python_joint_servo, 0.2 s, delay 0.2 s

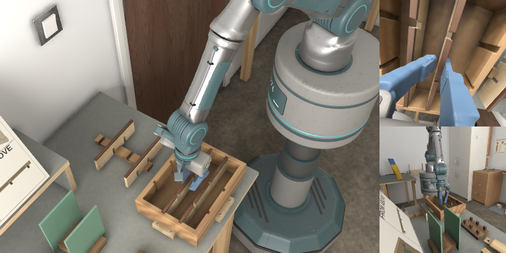R joints -30 50 103 -1 26 164, 504 269 48, 1 -1 -100, 73 -69 1, 15. Torso joints 279. Base. Camera 622 953 1151, -11 -62 -78, -98 18 0
arm.servo_j([-0.521, 0.875, 1.800, -0.020, 0.462, 2.869])
arm.gripper.move(0.015)
torso.move(0.279)
base.move(0.000, 0.000, 0.000)

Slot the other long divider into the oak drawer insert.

arm.servo_j([-0.516, 0.820, 1.811, -0.018, 0.506, 2.863])
